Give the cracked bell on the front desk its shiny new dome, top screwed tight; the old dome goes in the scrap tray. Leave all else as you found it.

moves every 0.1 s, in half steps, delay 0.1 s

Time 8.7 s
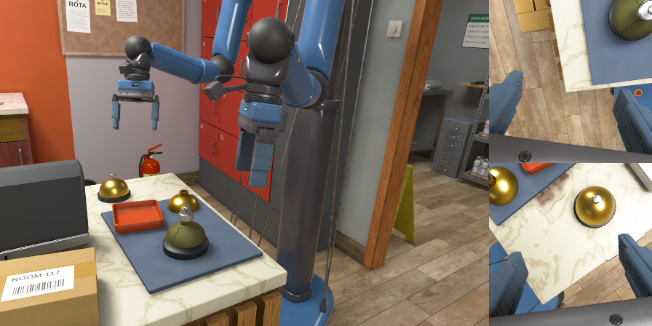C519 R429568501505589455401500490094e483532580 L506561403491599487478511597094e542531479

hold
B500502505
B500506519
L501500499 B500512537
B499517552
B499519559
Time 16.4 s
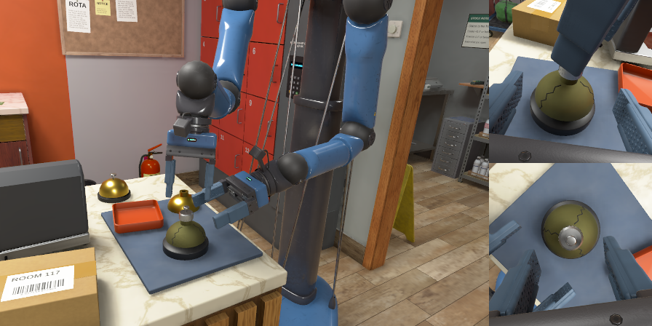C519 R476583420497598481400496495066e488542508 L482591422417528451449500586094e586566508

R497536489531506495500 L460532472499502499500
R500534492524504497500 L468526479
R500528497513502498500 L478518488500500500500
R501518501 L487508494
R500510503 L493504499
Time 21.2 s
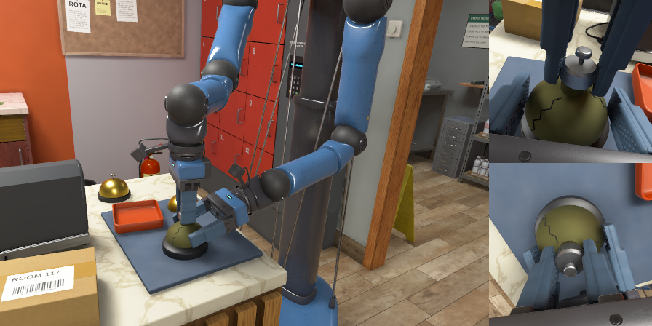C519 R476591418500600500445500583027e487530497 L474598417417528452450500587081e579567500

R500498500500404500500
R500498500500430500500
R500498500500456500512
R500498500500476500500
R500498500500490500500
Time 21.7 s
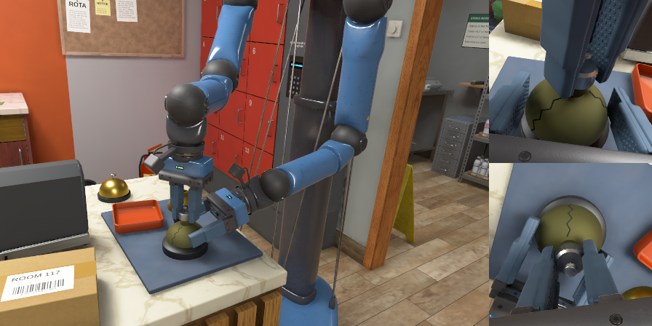C519 R476591418500600500405500531028e487530497 L474598417417528452450500587081e579567500

hold
hold
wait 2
R500500500500516500500
R500500500500536500500
R500500500500564500500
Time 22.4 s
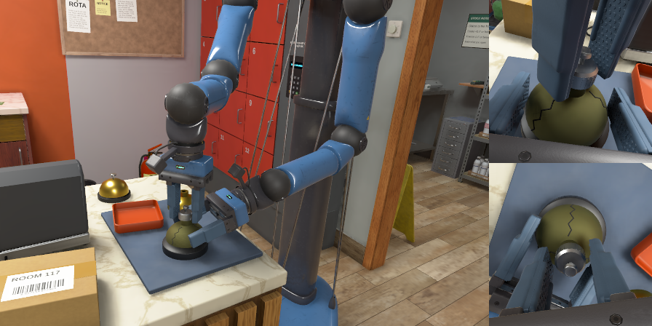C519 R476591418500600500407500537039e487529497 L474598417417528452450500587081e579567500

R501500501500590500500
R501500501500602500500
R500500500501606501500
R500498500501606501500
R501498499500608500500
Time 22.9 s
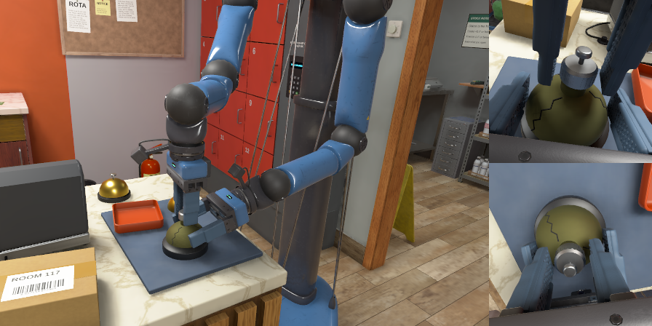C519 R476591418500600500469500595039e487529497 L474598417417528452450500587081e579567500

R500500500500608500500
R500500500500608500500
R501498501501608501500
R501498501501608501500
R500500500500608500500
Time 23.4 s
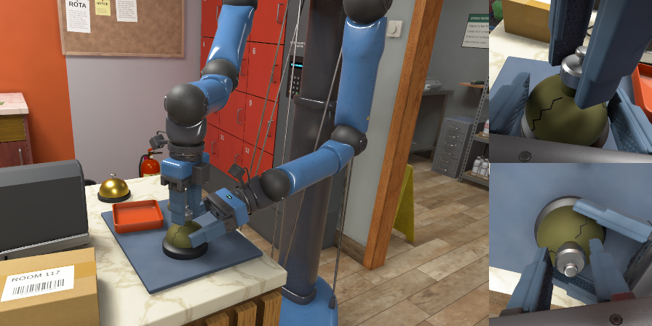C519 R476591418500600501565500576039e487529497 L474598417417528452450500587081e579567500

R500500500500608500500
R500498500500608500500
R500498500500608500500
R500500500501608501500
R500500500501608501500
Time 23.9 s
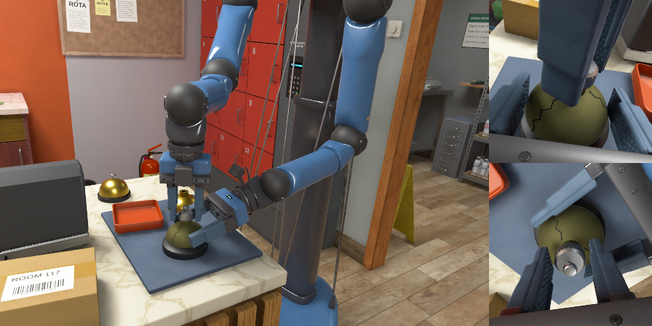C519 R476591418501600500599500483039e487529497 L474598417417528452450500587081e579567500

R501500501500608500500
R501500501500608500500
R500500500500608500500
R500498500500608500500
R500498500500608500500
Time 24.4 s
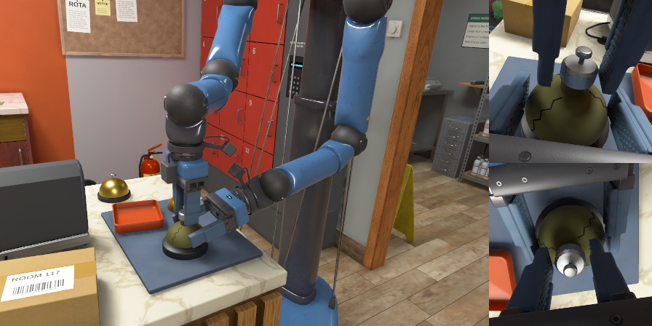C519 R476591418501600500537500407039e487529497 L474598417417528452450500587081e579567500

R500500500501608501500
R500500500501606501500
R500500500499608501500
R500500500499608501500
R501500501500608500500
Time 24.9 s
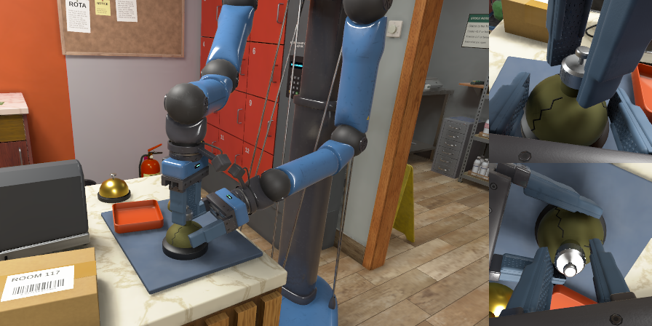C519 R476591418500600499439499420039e487530497 L474598417417528452450500587081e579567500

R500498500500604500500
R500500500500596500500
R500500500500570500500
R500498500500544500478
R500498500500524500500
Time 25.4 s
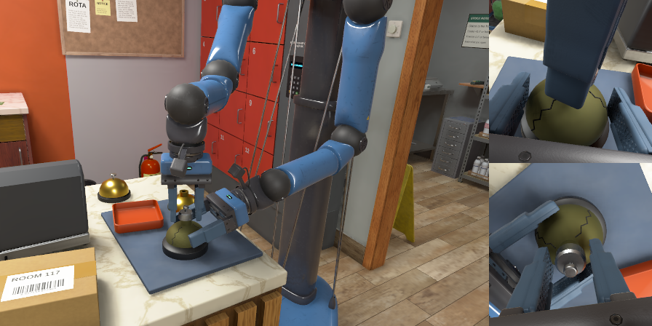C519 R476591418500600500400500490039e487530497 L474598417417528452450500587081e579567500

hold
R501500501500486500500
R501500501500464500500
R501500501500436500500
R501500501500412500500
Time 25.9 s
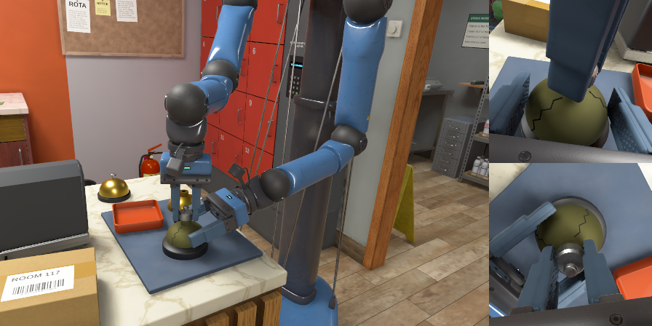C519 R476591418500600499402500478028e487530497 L474598417417528452450500587081e579567500

R500500500500398500500
R500500500500392500500
R500500500500392500500
R500500500500392500500
R500500500500392500500
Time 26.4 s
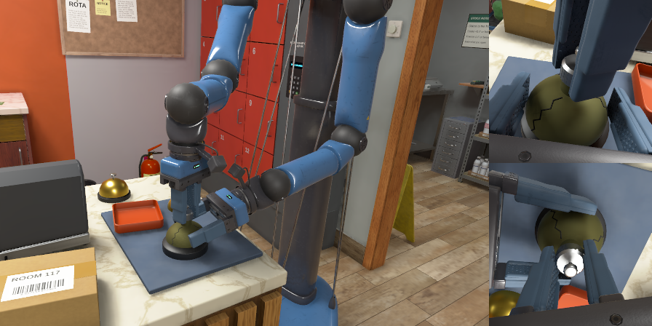C519 R476591418500600500463500407028e487529497 L474598417417528452450500587081e579567500

R500500500500392500500
R500500500500392500500
R500500500501392499500
R500500500501392499500
R500500500501392499500
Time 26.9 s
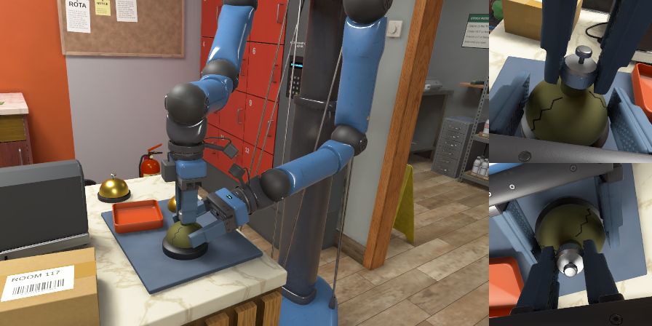C519 R476591418500600500561500420028e487529497 L474598417417528452450500587081e579567500

R500500500501392499500
R500500500501392499500
R501500501501392499500
R501500501501392499500
R501500501501392499500
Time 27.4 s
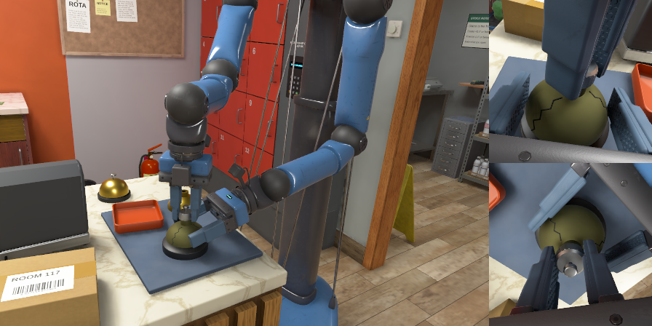C519 R476591418500600500599500510028e487529497 L474598417417528452450500587081e579567500

R500500500501392499500
R500500500501392499500
R501500501501392499500
R501500501501392499500
R501500501501392499500
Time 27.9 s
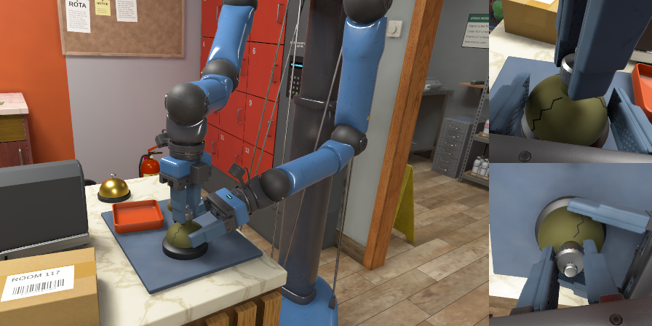C519 R476591418500600500543501590028e487530497 L474598417417528452450500587081e579567500

R501500501501392499500
R501500501501392499500
R501500501500392500500
R501500501500394500500
R501500501503396500500
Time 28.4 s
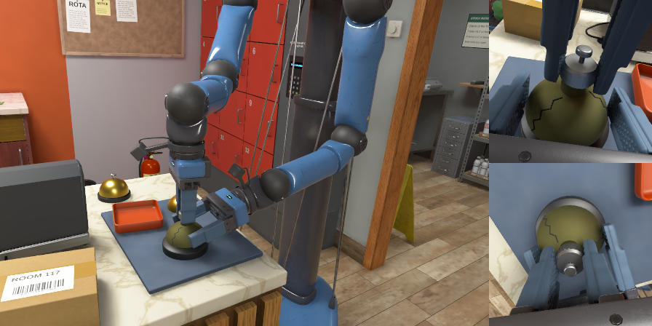C519 R476591418500600499445500584028e487530498 L474598417417528452450500587081e579567500

R501500501500402500500
R501500501500428500500
R500500500501456501511
R501500501500478500500
R501500501500490500500
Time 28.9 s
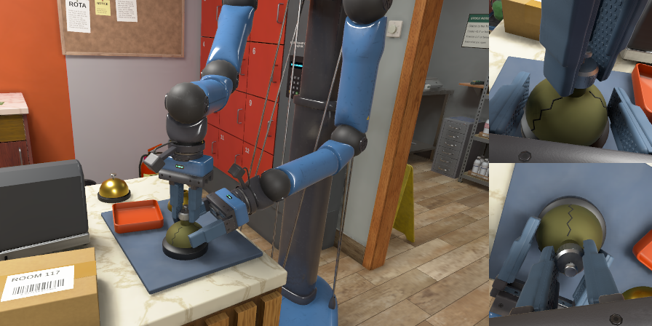C519 R476591418500600499405500531028e487530498 L474598417417528452450500587081e579567500

hold
hold
hold
hold
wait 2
R500500500500516500500
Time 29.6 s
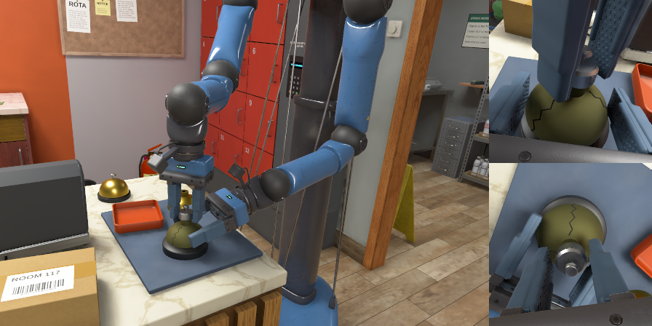C519 R476591418500600500404500529039e487530498 L474598417417528452450500587081e579567500

R500500500500538500500
R500498500500564500500
R500498500500588500500
R500500500500602500500
R500500500501606501500
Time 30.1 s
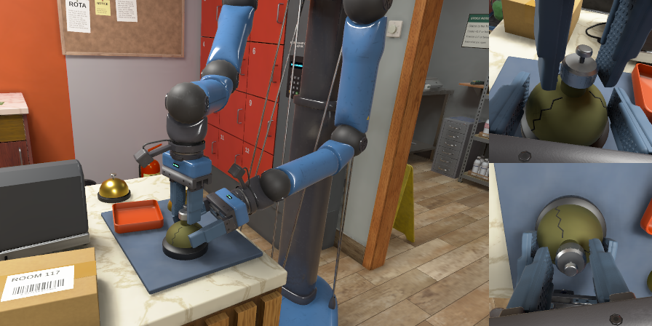C519 R476591418500600500442500581039e487530497 L474598417417528452450500587081e579567500

R500500500501608501500
R501500501500608500500
R501500501500608500500
R499498501500608500500
R500498500500608500500
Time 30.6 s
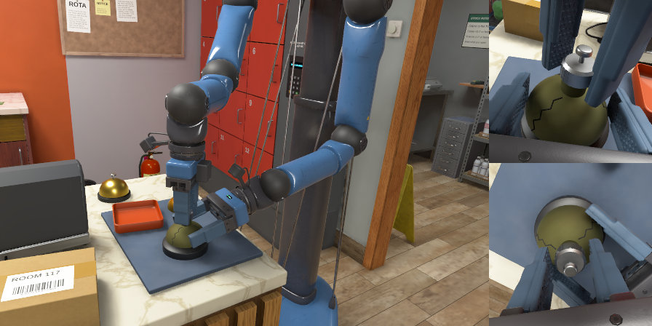C519 R476591418500600500540500592039e487529497 L474598417417528452450500587081e579567500

R500500500500608500500
R500500500500608500500
R501500501501608501500
R501500501501608501500
R500498500500608500500
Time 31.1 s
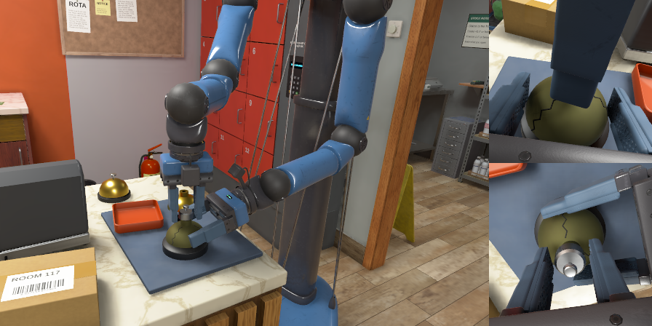C519 R476591418500600501599500514039e487529497 L474598417417528452450500587081e579567500

R500498500500608500500
R500500500500608500500
R500500500500608500500
R500500500500608500500
R500498500500608500500
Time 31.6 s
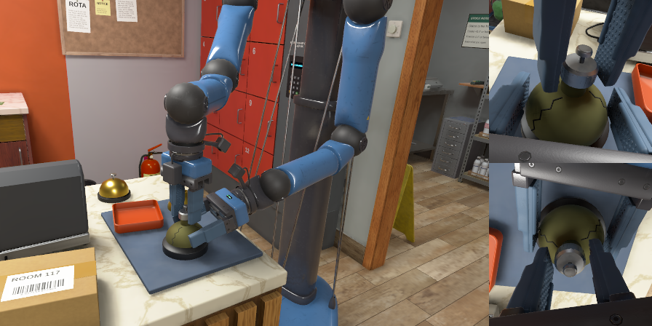C519 R476591418500600500563500422039e487529497 L474598417417528452450500587081e579567500

R500500500500608500500
R500500500500608500500
R501500501501606501500
R501498501501608501500
R500498500500608500500
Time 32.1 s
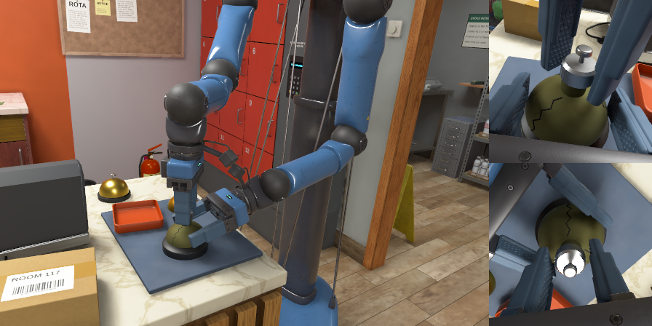C519 R476591418500600500467500406039e487529497 L474598417417528452450500587081e579567500

R500500500499608501500
R500500500499606501500
R500500500500604500500
R500500500500596500500
R500498500500572500500
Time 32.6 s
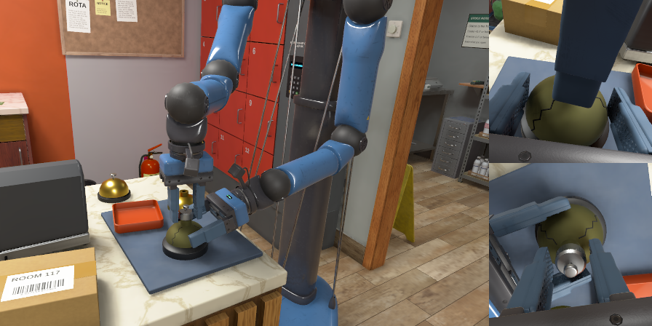C519 R476591418500600499403500475039e487530497 L474598417417528452450500587081e579567500

R501500501500544500479
R500500500500522500500
hold
R500498500500488500500
R500498503500466500500
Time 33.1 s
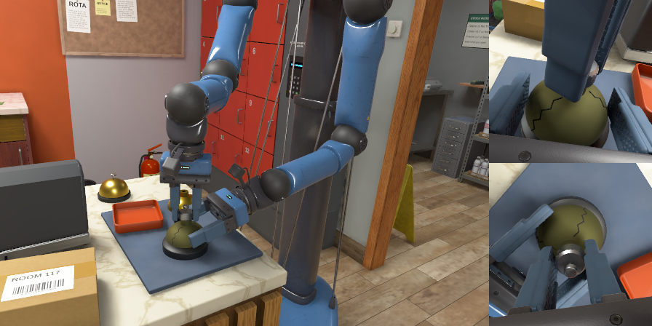C519 R476591418500600499400500493028e487530497 L474598417417528452450500587081e579567500

R501498501500436500500
R501498501500410500500
R501498501500398500500
R500498500500394500500
R500498500500392500500
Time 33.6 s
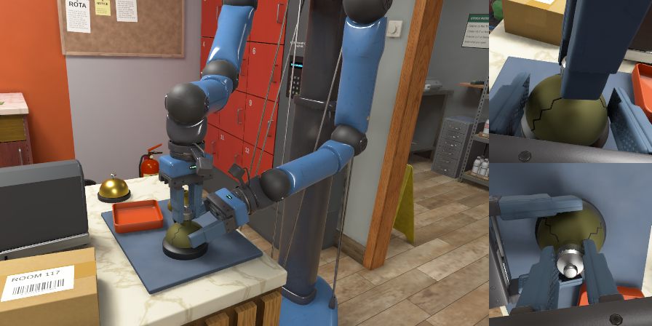C519 R476591418500600500437500422028e487530497 L474598417417528452450500587081e579567500

R500498500500392500500
R500498500500392500500
R500498500500392500500
R500498500500392500500
R500498500501392499500
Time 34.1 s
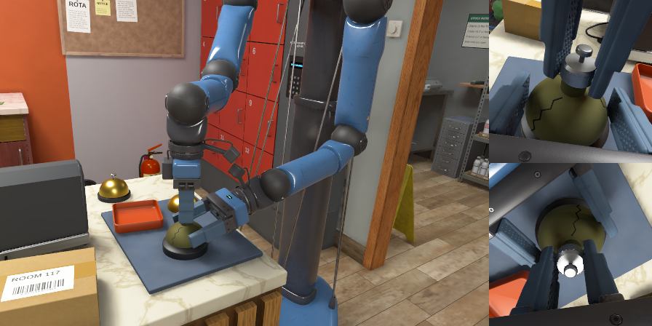C519 R476591418500600500533500406028e487530497 L474598417417528452450500587081e579567500

R500498500501392499500
R500498500499392499500
R500498500499392499500
R500498500501392499500
R500498500501392499500
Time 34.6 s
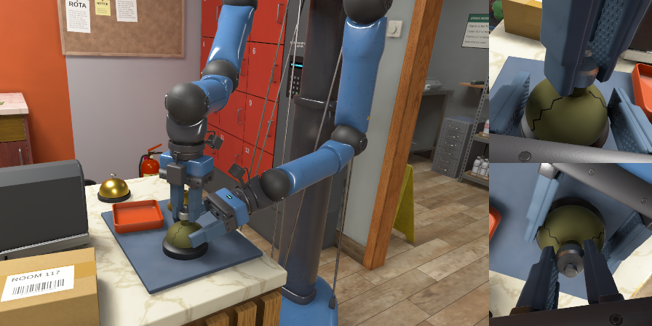C519 R476591418500600500598500480028e487529497 L474598417417528452450500587081e579567500

R500498500501392499500
R500500500500392500500 L500500500
R500500500500392500500
R500498500501392499500
R501498499501392499500
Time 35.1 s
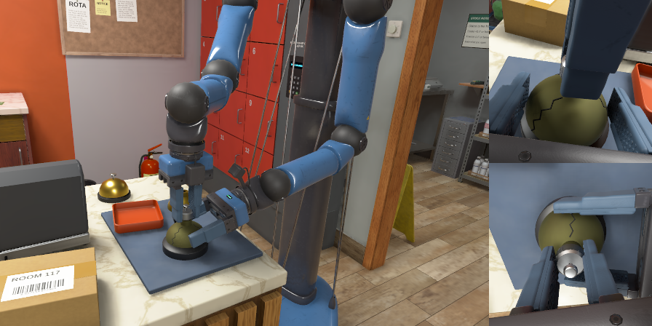C519 R476591418500600500568500573028e487529497 L474598417417528452450500587081e579567500

R503498500501392499500
R501500501500392500500
R501500501500390500500
R501498501501392499500
R501498501501392499500
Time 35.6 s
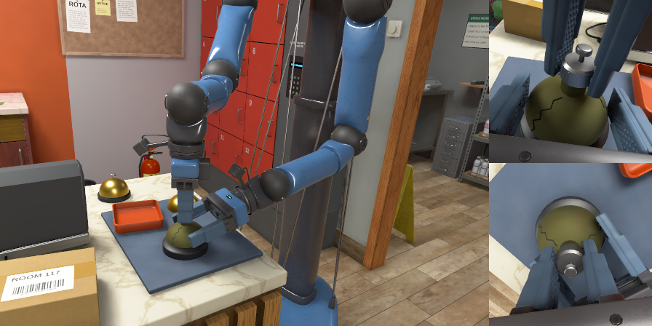C519 R476591418500600500473500596028e487530497 L474598417417528452450500587081e579567500

R501498501500392500500
R501498501500396500500
R501498501500404500500
R501498501500430500500
R501498501500456500511
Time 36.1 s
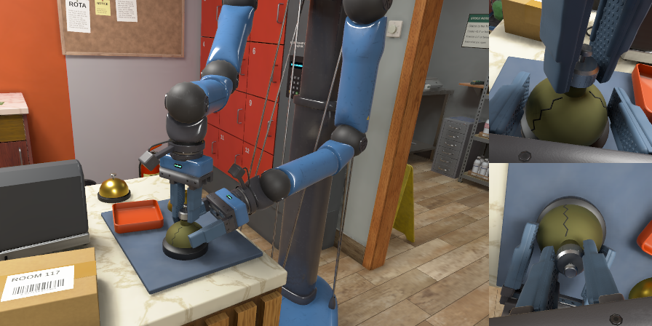C519 R476591418500600499408500539028e487530497 L474598417417528452450500587081e579567500

R501498501500476500500
R501498501500490500500
hold
hold
hold
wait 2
